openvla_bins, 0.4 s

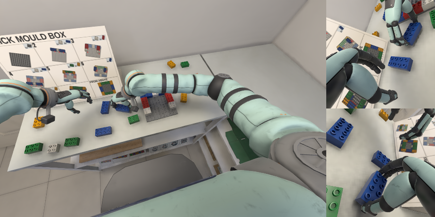R -192 -7 566, -4 48 87, -99 -15 3, 58, tips 13 3 105, 20 74 105, 6 74 105. L -335 -10 496, -4 48 87, -50 75 -44, 46, tips 13 -10 104, 20 -69 105, 6 -69 106. Base. Head -15 53. Camera 529, 4 -48 -87

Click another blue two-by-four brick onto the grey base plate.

164 127 102 130 112 99 135 128 132 126 128 125 128 128 124 127 128 128 128 128 128 128 148 128 128 128 128 128 128 128 128 128 128 128 128 128 128
